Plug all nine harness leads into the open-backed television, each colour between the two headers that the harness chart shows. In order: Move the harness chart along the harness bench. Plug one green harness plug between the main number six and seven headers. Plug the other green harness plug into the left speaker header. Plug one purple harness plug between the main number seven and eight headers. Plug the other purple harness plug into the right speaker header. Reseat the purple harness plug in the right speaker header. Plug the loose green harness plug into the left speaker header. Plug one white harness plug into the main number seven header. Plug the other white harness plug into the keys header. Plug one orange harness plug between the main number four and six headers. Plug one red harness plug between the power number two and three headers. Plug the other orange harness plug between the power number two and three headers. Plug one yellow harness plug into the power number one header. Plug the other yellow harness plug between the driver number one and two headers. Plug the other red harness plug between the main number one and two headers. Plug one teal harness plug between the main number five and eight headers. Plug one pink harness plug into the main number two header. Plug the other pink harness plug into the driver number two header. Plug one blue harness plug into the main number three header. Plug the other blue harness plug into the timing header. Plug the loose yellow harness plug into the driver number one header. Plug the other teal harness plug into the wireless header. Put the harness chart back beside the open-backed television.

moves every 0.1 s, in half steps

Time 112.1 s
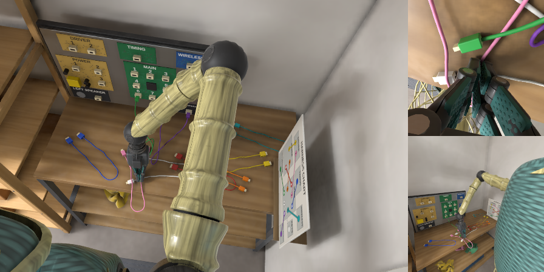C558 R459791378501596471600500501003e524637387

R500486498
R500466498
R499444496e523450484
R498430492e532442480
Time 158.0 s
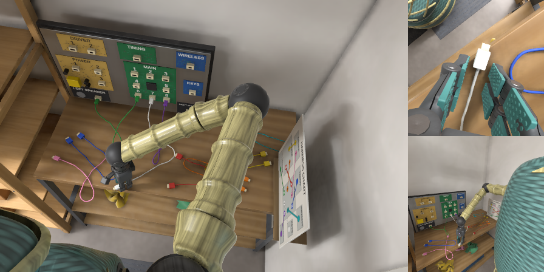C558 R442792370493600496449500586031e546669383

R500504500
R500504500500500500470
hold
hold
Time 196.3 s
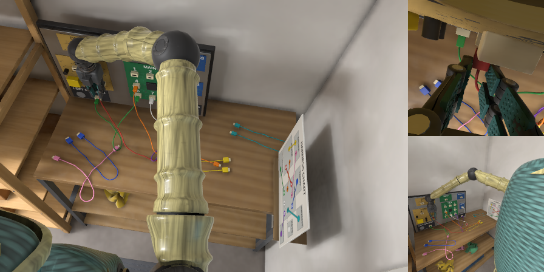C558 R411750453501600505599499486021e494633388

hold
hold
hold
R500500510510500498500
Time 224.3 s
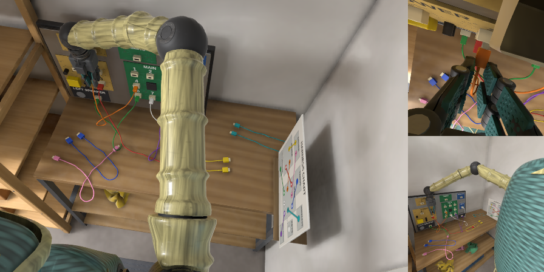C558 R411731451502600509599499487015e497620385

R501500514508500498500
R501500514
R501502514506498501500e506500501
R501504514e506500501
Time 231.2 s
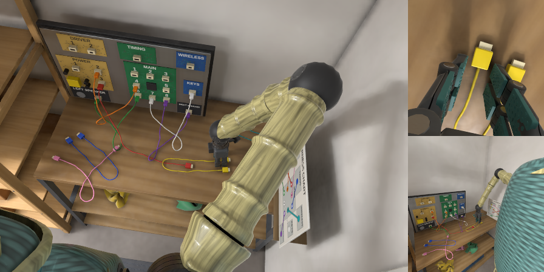C558 R541792400511599501511500401034e573628364

hold
R500504500
hold
hold
R500486500
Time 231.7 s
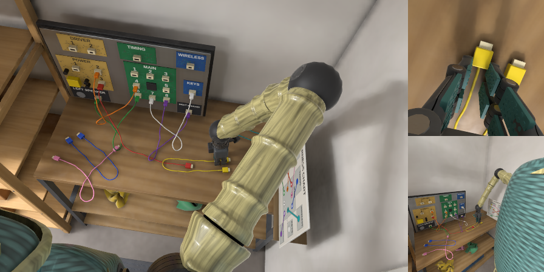C558 R541792400511599501511500401021e573628364

R500468498e514474480
R490442494500498500500e519454469
R481422488500494500500e514438464
R461408483498488500500e506426464
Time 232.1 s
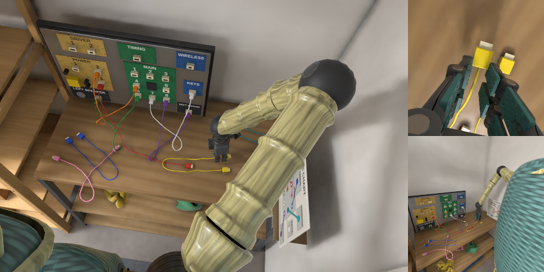C558 R540783399510599502512500401021e576619358

R446402474498484499500e499422463
R439400469498482499500e495420462
R439402467498480500500e493422461
R435404468498480500500e489426462
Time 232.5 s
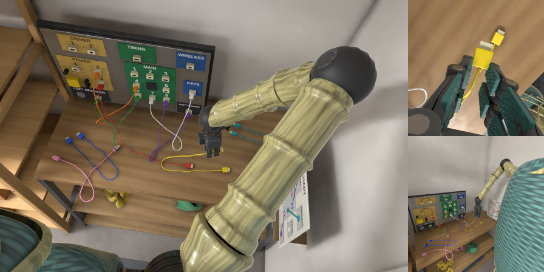C558 R529762394510599503524500403021e575603351

R429410470498480500500e484434467
R419422472498480500500e474442477
R410432474498480500500e465448490
R402446476498480500500e453458503
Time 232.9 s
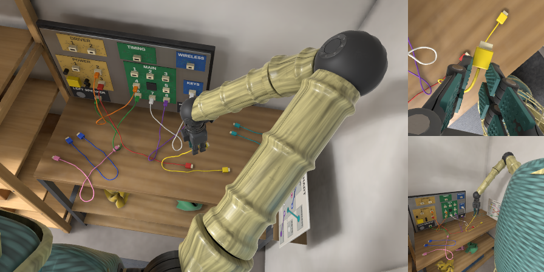C558 R511741387509599504540500408021e570591346

R393454480500480502500e442462514
R387466482500480502500e433470522
R383470483498480500500e426474526
R380472481498480500500e422478527
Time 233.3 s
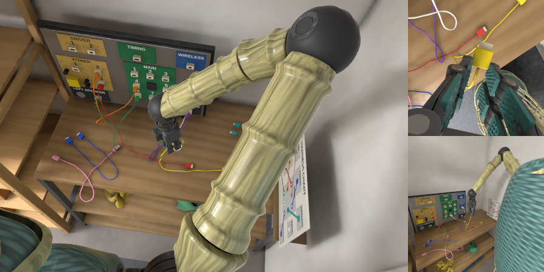C558 R487732383509599505553500415021e554584352

R378472482500480502500e422478525
R380472481500480502500e421480521
R379472484500480502500e420482519
R379474485499480502500e420486519
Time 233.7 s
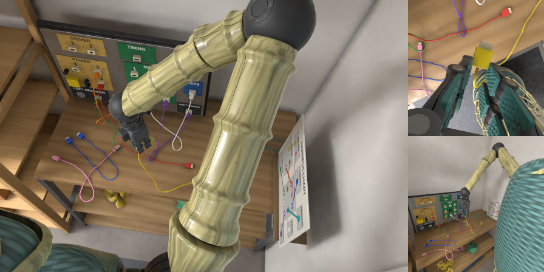C558 R462726379508599507565500424021e535579357

R378478488499480502500e420492519
R380484496500480502500e418498519
R380490504500480502500e419506521
R380496512500480502500e417514524
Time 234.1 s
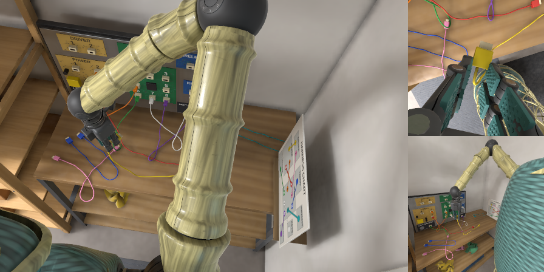C558 R436721378507599508576500434021e516579362

R381502520500482502500e418522526
R381508526500480502500e418528528
R380512531500480502500e418536526
R382514532502480501500e419538523
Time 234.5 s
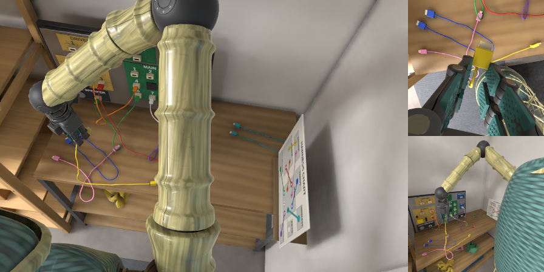C558 R414722382506599508583500445021e497586368

R385512536502480501500e423540520
R398510545502480501500e432540518
R414512555502480501500e449544518
R437510571502480501500e468546522
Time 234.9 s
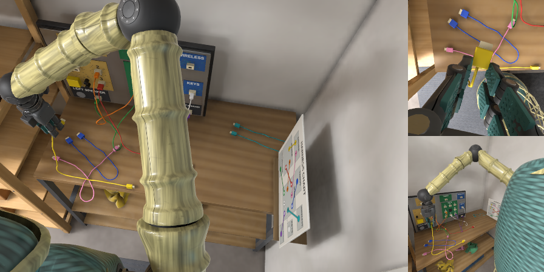C558 R389724392505599510591500459021e481596373

R460510583502482501500e485544522
R483508601502482501500e504544524
R500508613502480500500e514546523
R512506619502480500500e520546524
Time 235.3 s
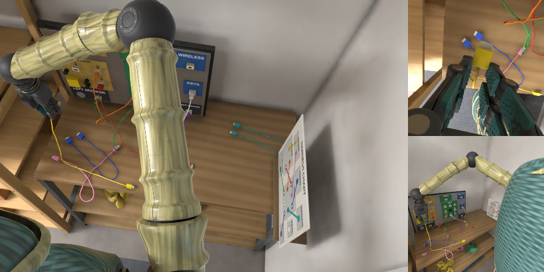C558 R383725409503599511596500471021e480607378

R518508621504480499500e520546522
R520508619504484501500e513544520
R519510613502488501500e504544518
R516512601502492500500e497544515
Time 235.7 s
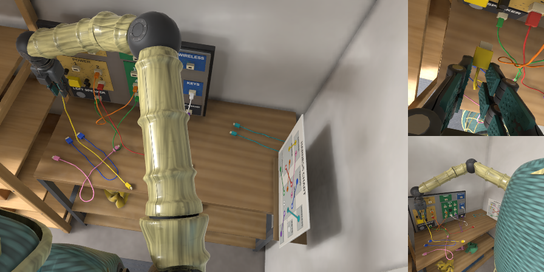C558 R387727437502599512599500485021e482618383

R515518589e493544514
R509524566e492538510
R508528543
R505522521
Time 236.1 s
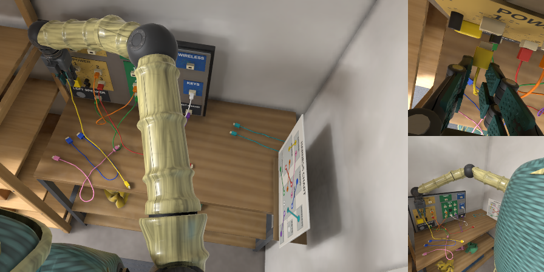C558 R389731452502599512599500486021e480627385

hold
hold
hold
hold
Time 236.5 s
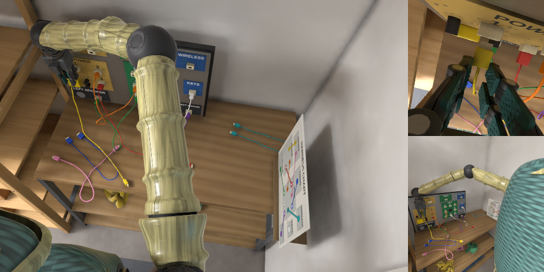C558 R389732453502599513599500486021e480628386

hold
hold
hold
hold
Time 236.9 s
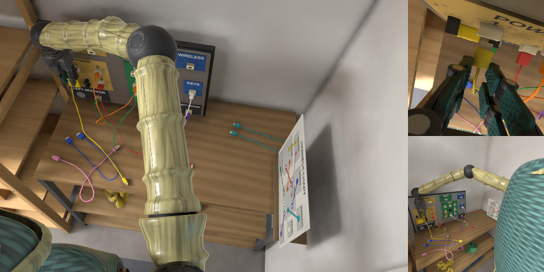C558 R389732453502599513599500486021e480628386

hold
hold
hold
hold
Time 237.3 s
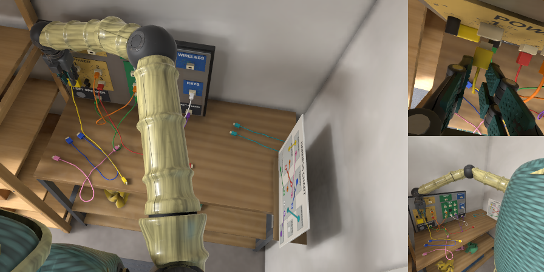C558 R389732453502599513599500486021e480628386

hold
hold
hold
hold
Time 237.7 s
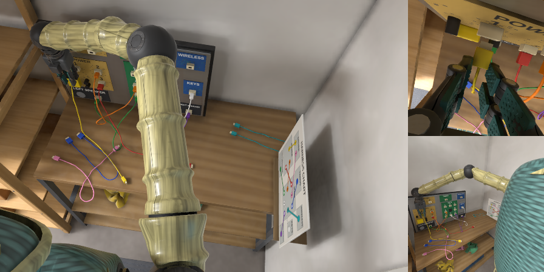C558 R389732453502599513599500486021e480628386

hold
hold
hold
hold
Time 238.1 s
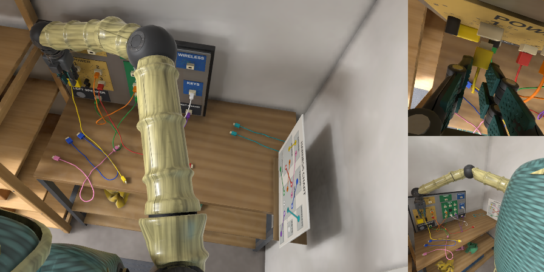C558 R389732453502599513599500486021e480628386

hold
hold
hold
R500498500502500500500
R500496500
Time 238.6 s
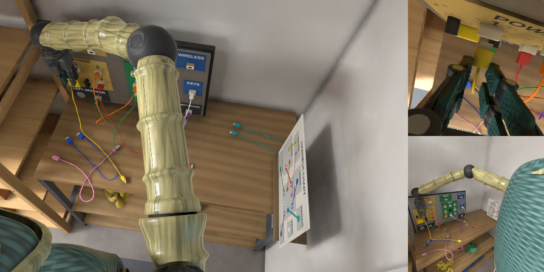C558 R389732453502599513599500486021e480628385

R501498504
R499502506500498500500
R500506508
R499506506
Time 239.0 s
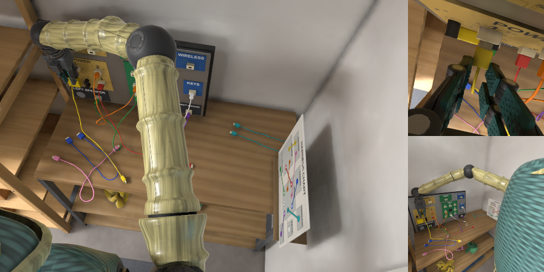C558 R389732454502599513599500487021e480628386

R503504503
R503504503
R501504504
R497504505
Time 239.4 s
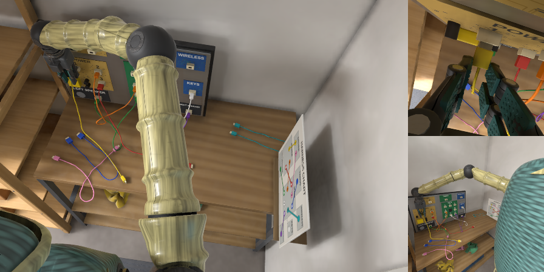C558 R389732454502599513599500487021e480628386

R497504507
R501504506
R502502510502500501500
R503502514
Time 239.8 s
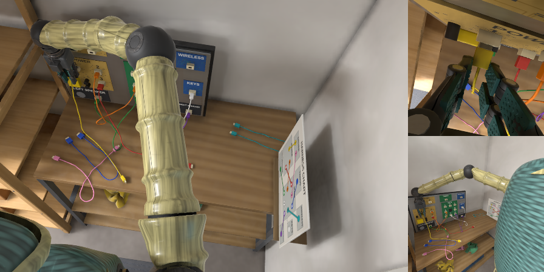C558 R389732455502599513599500487021e480628386

R504504516
R502506516
hold
R502504510502500500500
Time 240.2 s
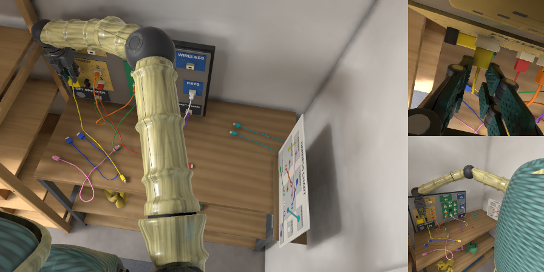C558 R389732456502599514599500487021e479629386

hold
hold
hold
hold
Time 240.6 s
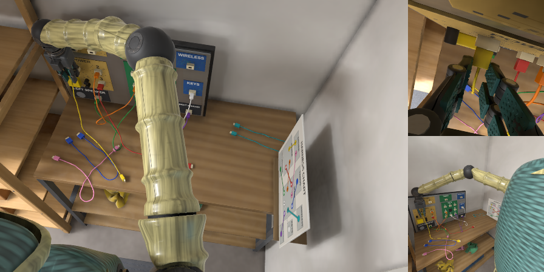C558 R389732456502599513599500487021e479629386

hold
hold
hold
hold
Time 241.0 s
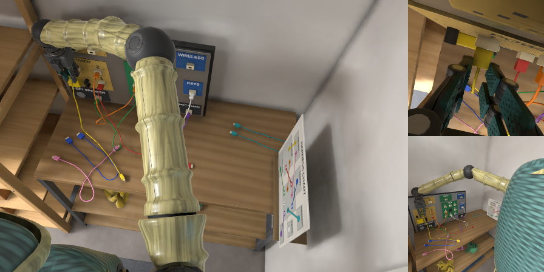C558 R389732456502599513599500487021e479629386

hold
R501504504
R500504498
hold
R501502498
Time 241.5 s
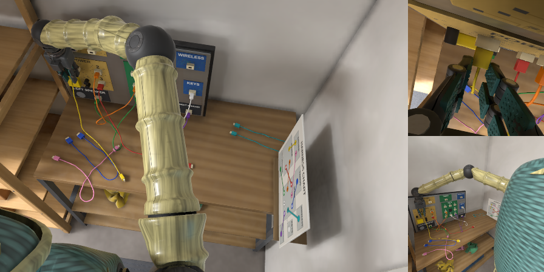C558 R389732456502599515599500487021e479628385

R501502498
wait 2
R500502500
R500502500500500500512
hold
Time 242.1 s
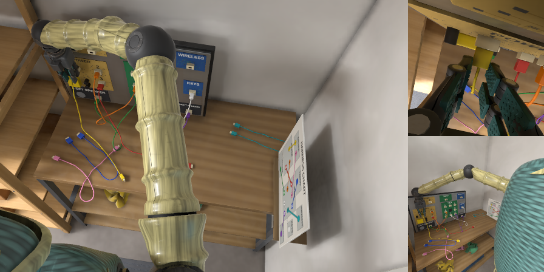C558 R389732456501599515599500487026e479628385

hold
R500502500
R500500498
R498492492
R498484482
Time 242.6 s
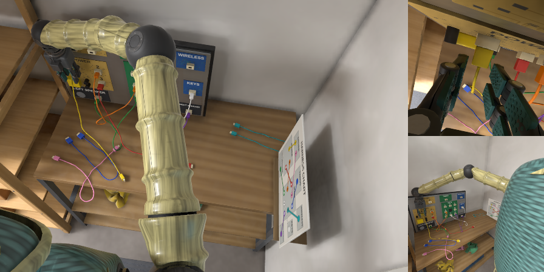C558 R389731455502599515599500487033e480627385

R496476468e513472495
R494474450e515464492
R490482424500498498500e511452487
R490492408500490498500e513452487
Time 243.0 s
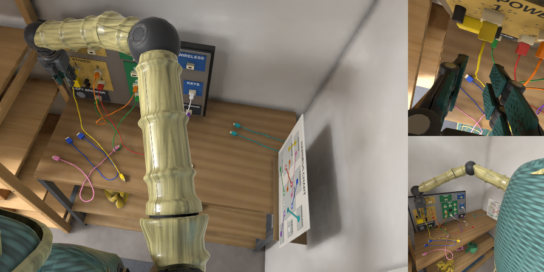C558 R388726445502599515599500488033e482620383

R501508418497470495500e523470493
R517520441494450493503e529492501
R525530459494436491500e537510508
R529534466493428489500e539518509
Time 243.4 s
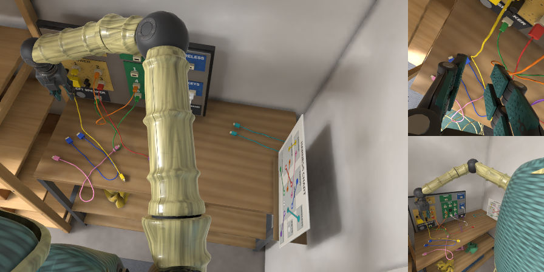C558 R391729430502599514598495521036e488617383

R529534466491426490500e537520510
R529534466492426492504e537522510
R529532468494426493500e537518508
R531534468494426493500e536518506
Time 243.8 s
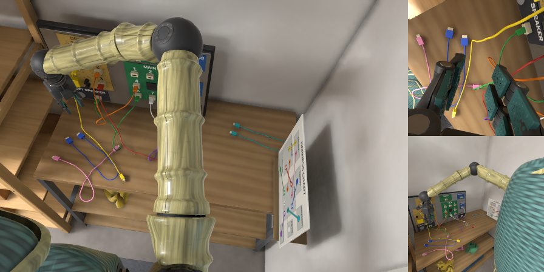C558 R397736423502599510571492570040e496622385

R529534468494426493500e534520506
R529534468494426493500e534520506
R529532466494426493500e532518505
R529534466494426493504e534522504
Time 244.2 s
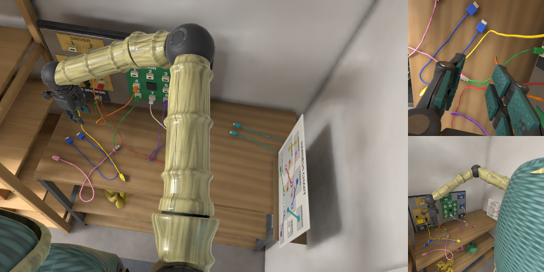C558 R404743416502600507522493597040e503627387

R529534468495426495500e531518503
R529532468493426496503e531518503
R529532468493426496500e531520503
R529534466493426496500e529518501
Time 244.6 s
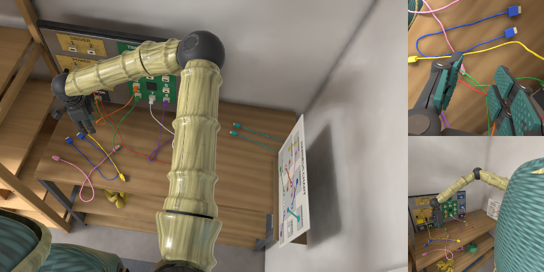C558 R409749410503600504473497596046e510632388

R529534468493426497500e531518501
R529534466493424497503e531520501
R529532466494424499500e529516499
R529532468494426499500e529516499
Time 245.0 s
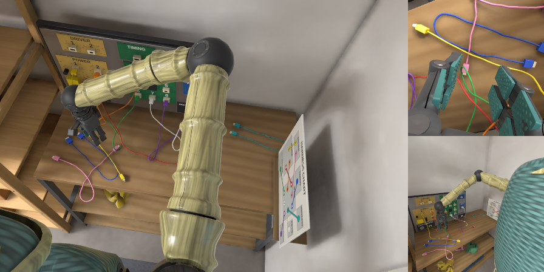C558 R417757402503600501421502561049e516636388

R529532468494426499500e529518499
R529534468494426499503e522516499
R529534466494426499500e526514498
R529532468494428501500e526516498
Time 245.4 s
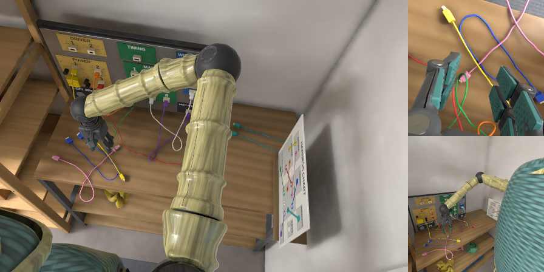C558 R423763395503600498400503509052e521641388

R529534468492426502500e526516498
R529536468492428502503e520512497
R531542464494438501500e518516498
R531544466496452501500e524520498
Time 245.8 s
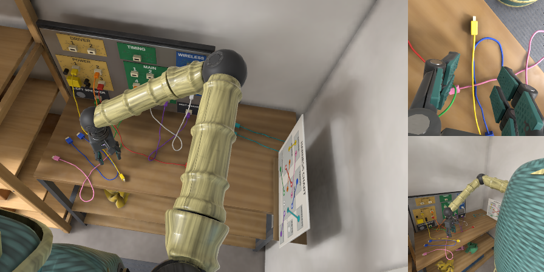C558 R430771388504600495409501458055e526645388

R528546469498472500500
R521542476498490500500
R511526487
hold
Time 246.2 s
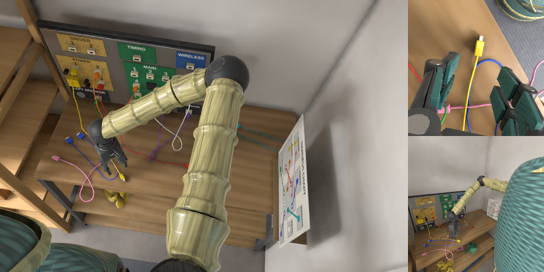C558 R434779383504600494415500447055e528649388

hold
hold
R500512498495494497469
R501524496490486494500
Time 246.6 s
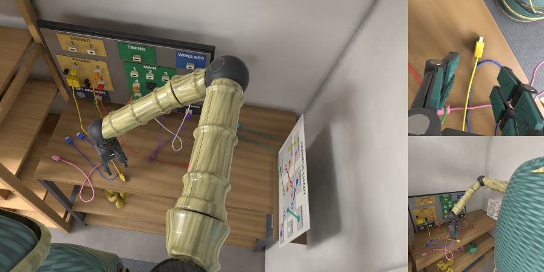C558 R435779383505600493416500446049e527650388

R503534493490484494500
R501534496492488494500e484524504
R501530498495494497500e490520502
R500526498e494516501
